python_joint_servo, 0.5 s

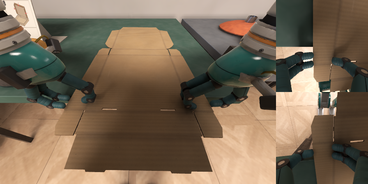R joints 63 63 -72 130 67 -77 -8, 319 -165 4, 0 9 -100, 2 100 9, 42, tips 0 -28 129, 12 31 131, -12 31 131. L joints 65 65 -74 130 -111 71 -11, 323 160 9, 0 -15 -99, -1 -99 15, 41, tips 0 32 130, 12 -27 130, -12 -27 130. Torso joints 470. Base. Head 0 50. Camera 185 0 216, 64 0 -77, 0 -100 0
right.servo_j([1.099, 1.092, -1.253, 2.265, 1.162, -1.339, -0.132])
right.gripper.move(0.042)
right.move_thumb(0.000, -0.028, 0.129)
right.move_index(0.012, 0.031, 0.131)
right.move_middle(-0.012, 0.031, 0.131)
left.servo_j([1.135, 1.135, -1.290, 2.262, -1.938, 1.232, -0.187])
left.gripper.move(0.041)
left.move_thumb(0.000, 0.032, 0.130)
left.move_index(0.012, -0.027, 0.130)
left.move_middle(-0.012, -0.027, 0.130)
torso.move(0.470)
base.move(0.000, 0.000, 0.000)
head.move(0.000, 0.871)

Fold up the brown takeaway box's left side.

right.servo_j([1.251, 0.947, -1.242, 2.122, 1.276, -1.427, -0.118])
right.gripper.move(0.045)
right.move_thumb(0.000, -0.031, 0.129)
left.servo_j([0.984, 1.293, -1.238, 2.228, -1.819, 0.911, -0.456])
left.gripper.move(0.044)
left.move_thumb(0.000, 0.031, 0.130)
left.move_index(0.012, -0.030, 0.130)
left.move_middle(-0.012, -0.030, 0.130)
